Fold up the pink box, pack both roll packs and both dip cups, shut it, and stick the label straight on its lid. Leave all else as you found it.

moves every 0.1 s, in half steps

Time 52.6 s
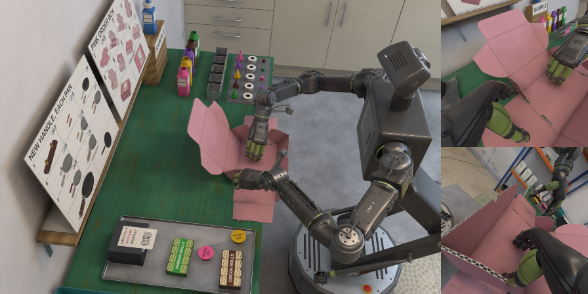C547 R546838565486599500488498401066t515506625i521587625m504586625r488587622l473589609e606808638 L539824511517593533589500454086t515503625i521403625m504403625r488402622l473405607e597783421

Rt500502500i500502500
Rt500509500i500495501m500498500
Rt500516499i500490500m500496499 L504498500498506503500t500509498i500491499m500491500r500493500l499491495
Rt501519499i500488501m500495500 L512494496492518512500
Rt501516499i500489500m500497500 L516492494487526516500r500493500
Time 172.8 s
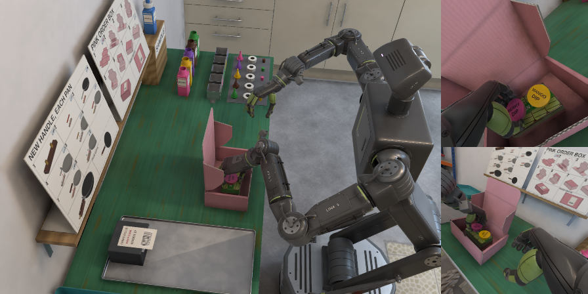C547 R547797576484591462405476482048t515515624i521578625m504579625r487579621l472581609e639760644 L519824518494600501598506483040t515480624i522426625m504426625r488432622l473429609e565792439

hold
L500498496
hold
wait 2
Rt500511500i500489500m500489500r500489500l500489500 Lt501492499i499505499m500503499
Rt501509499i500496500m500498500r500494500l500494500 Lt500501500i500501500m500501500
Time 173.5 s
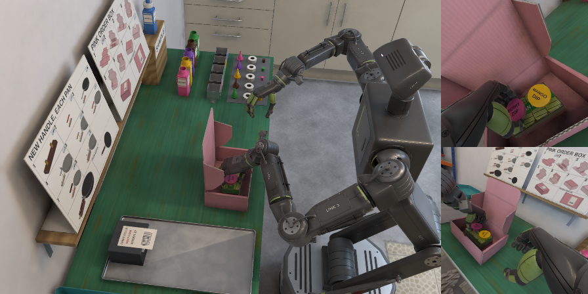C547 R547797576484591462405476482044t515517624i521576625m504576625r487577621l472579609e639760644 L519825518494600501598506483040t515481624i521426625m504426625r488432622l473429609e565792439

Rt500503500i500497500m500496500r500497500 Lt500502500i500498500m500498500r500498500l500498500
Rt500503500i500496500m500495500r500496500l500496500 Lt500504500i500496500m500496500r500495500l500495500
Ri500495500m500495500 Lt500509500i500489500m500489500r500484500l500485500
Rm500495500 Lt500510500i500489500r500484500l501488500
Rt500509498i500495499m500497499 Lt500506500i500494500
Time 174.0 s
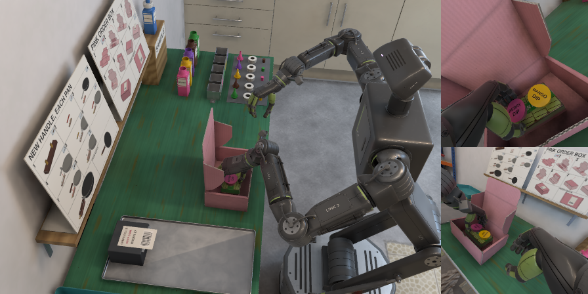C547 R547797576484591462405476482028t515525624i521568625m504569625r487568621l472570609e639760644 L519825518494600501598506483059t515490624i521415625m503417625r488418622l473417610e565792439

Rt502521494i500489497m500494498 Ll500497500
Rt500504499i500498499m500498499 Ll499497500
Rt499493502i500504501m500501501 Ll499497500
hold
Rm500502501
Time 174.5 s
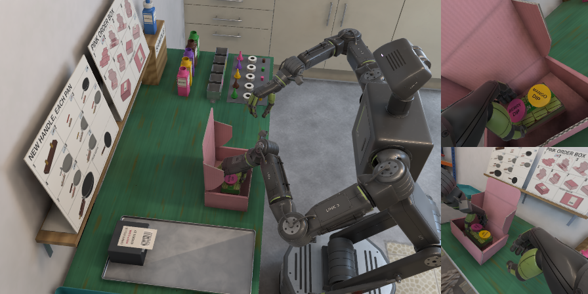C547 R547797576484591462405476482020t515531623i521566625m504566625r487568621l472570609e639760644 L519824518494600501598506483063t515492624i521414625m503415625r488414622l472412609e565792439

hold
hold
L506478494
L511442490e486472496
L526426479e486466484
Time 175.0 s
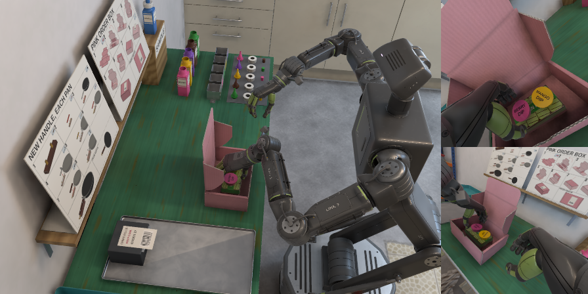C547 R547797576484591462405476482025t514527624i521567625m504567625r487568621l472570609e639760644 L520817517494600501598506483063t515492624i521414625m503415625r488414622l472412609e564789438

L546438458
L560456444
L566466438
R493484493500504500500 L548478422
R474462485496510500500 L514490394
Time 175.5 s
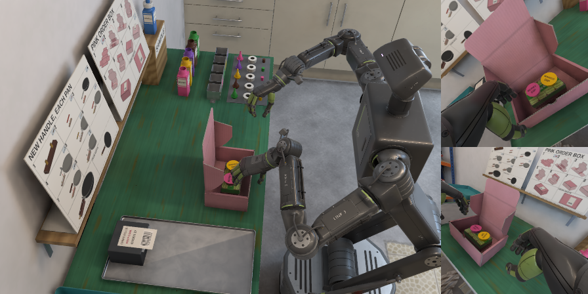C547 R545795575483591461404475484025t514526624i521567625m504567625r487568621l472570609e638760644 L533807500493600501598507483063t515492624i521414625m503415625r488414622l472412609e567786424

R460446477493514500500 L487496377500500500500
R458440473492516502500 L476498372501500506500e575466384
R460440474492516502500 L466496390503502514500
R460442477492516502500e445498486 L457490420504504527500
R459442478492518502500e445494486 L452488442506504535500
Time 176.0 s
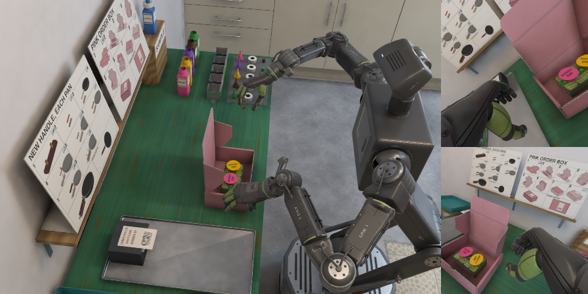C547 R533779568477587457403474500026t514526624i521567625m504567625r487568621l472570609e624761641 L523806472479598504596521482063t515492624i521414625m503415625r488414622l472412609e586779397

R459442478492518502500 L450488456507504538500
R459442478492516502500 L448490462507504538500
R460442477492516502500 L448490462509504537500
R470454480493512500500 L462494471508504529500
R488476490497506501500 L485496486503502514500
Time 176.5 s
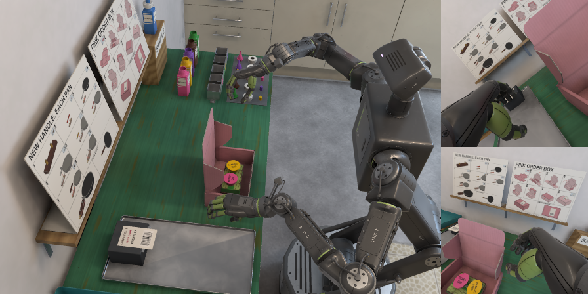C547 R523766562471584454404475515026t515526624i521567625m504567625r487568621l472570609e610760635 L509804462452587511585550481063t515492624i521414625m503415625r488414622l472412609e598777389

hold
hold
hold
hold
hold
L501500503
